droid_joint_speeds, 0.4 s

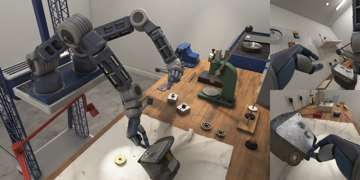R joints 5 50 16 100 79 -47 21, 827 -172 83, 71 6 -70, -6 -99 -14, 0, tips 9 34 103, 14 47 104, 6 37 56, -8 35 50. L joints 36 63 39 84 -99 -67 55, 809 48 233, 19 -89 -41, -40 31 -86, 6, tips 13 -26 104, 13 -53 105, 5 -36 62, -8 -34 55. Torso joints 625. Camera 1123 -674 704, -48 70 -54, 83 56 -1

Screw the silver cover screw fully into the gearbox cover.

[0.51, 0.14, 0.61, -0.58, 1.67, -0.08, -0.18, 1.00, -0.001, 0.004, -0.002, 0.000, -0.004, -0.002, 0.000, 0.000, 0.000, 0.000, 0.002, -0.002, 0.00, 0.00, 0.00, 0.00, 0.00, 0.00, 0.00, 0.92, 0.000, 0.000, 0.000, 0.000, 0.000, 0.000, 0.000, 0.000, 0.000, 0.000, 0.000, 0.000, 0.000]
